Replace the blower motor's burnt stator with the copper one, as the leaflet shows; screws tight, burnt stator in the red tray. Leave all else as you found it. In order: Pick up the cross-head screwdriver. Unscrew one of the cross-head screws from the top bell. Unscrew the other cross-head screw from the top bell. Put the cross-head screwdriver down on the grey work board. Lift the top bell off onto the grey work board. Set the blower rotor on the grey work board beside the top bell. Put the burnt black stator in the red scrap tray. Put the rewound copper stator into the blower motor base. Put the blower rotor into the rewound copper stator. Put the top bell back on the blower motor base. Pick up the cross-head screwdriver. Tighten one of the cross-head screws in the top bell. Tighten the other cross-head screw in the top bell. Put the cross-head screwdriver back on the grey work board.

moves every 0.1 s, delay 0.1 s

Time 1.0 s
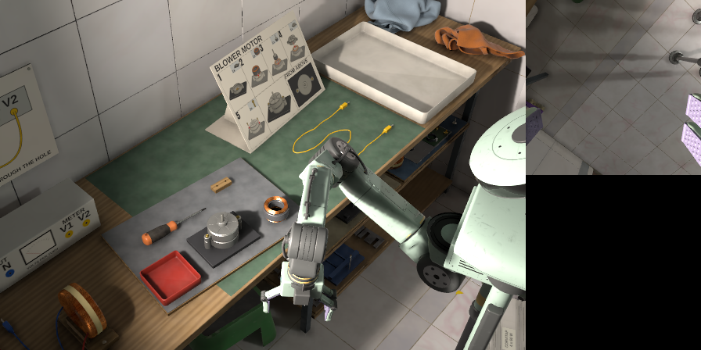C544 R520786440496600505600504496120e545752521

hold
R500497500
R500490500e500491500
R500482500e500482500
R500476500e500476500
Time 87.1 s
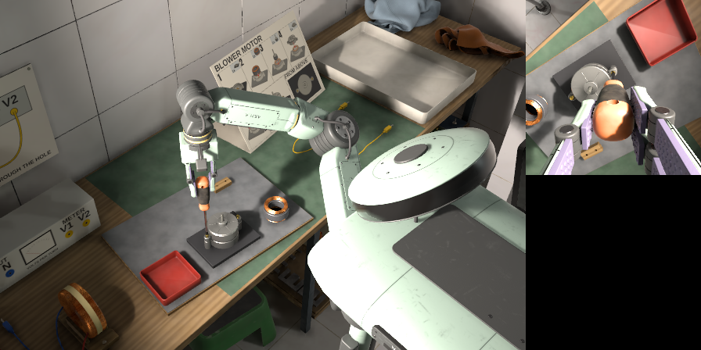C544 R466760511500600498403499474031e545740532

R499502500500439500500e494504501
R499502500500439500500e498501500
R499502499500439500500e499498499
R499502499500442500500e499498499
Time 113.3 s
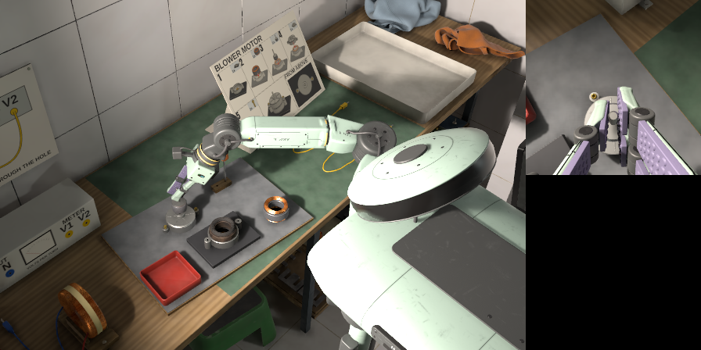C544 R446793536443582496492500600007e571751535

R499508499
R500510499
R500508500
R500506500
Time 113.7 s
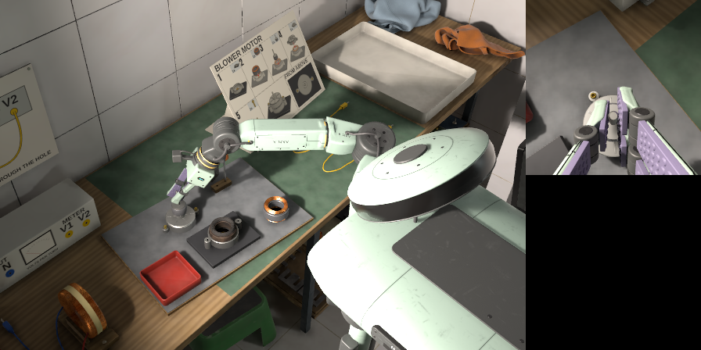C544 R445796535443582496492500600007e570752536

hold
hold
R501502500500500499526
hold
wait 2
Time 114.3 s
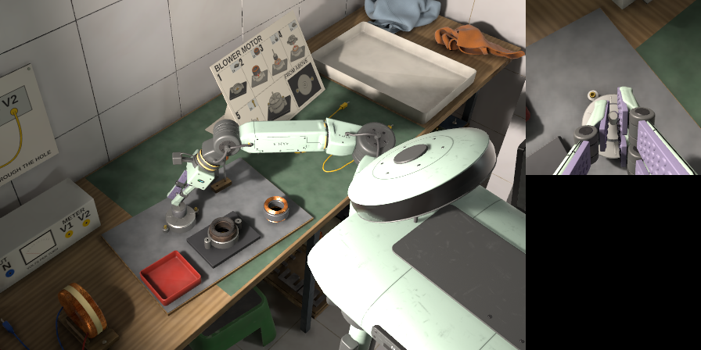C544 R445797535443582496492499600007e570752536

hold
hold
hold
hold
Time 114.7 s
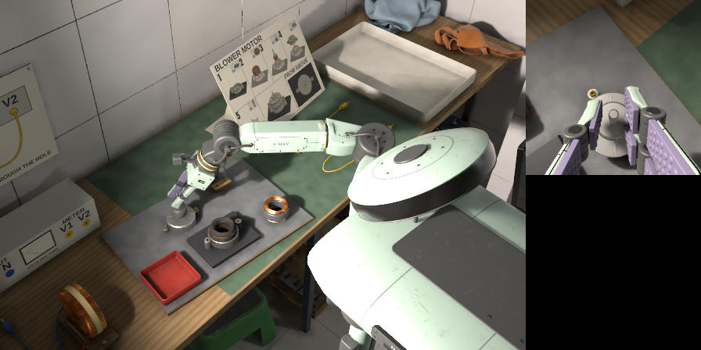C544 R446798535443582496492499600025e570753536

hold
hold
R506498500
R513496500500500500503
R523493499
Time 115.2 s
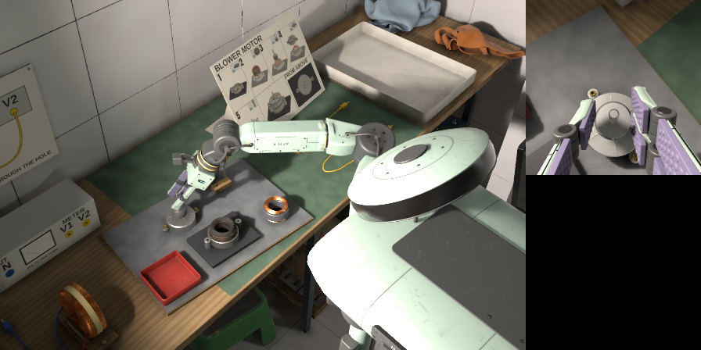C544 R446797535444582496492499600033e571752536

R530491496500500499516
R532491491500500498500
R531493486500500497524
R528495483
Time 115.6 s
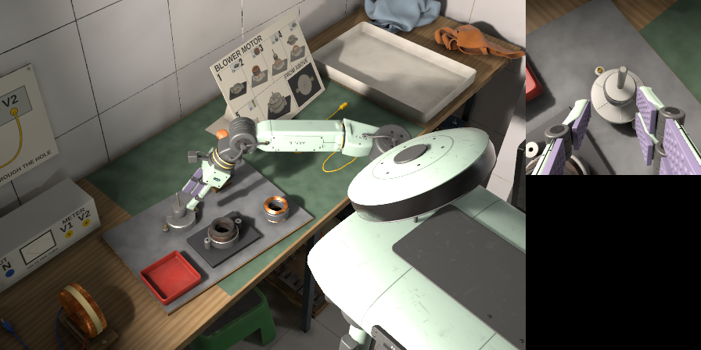C544 R457794534444583496492499600046e582751532

R528495482500500497522
R528495482500500496500
R526496481499499496520
R520501482
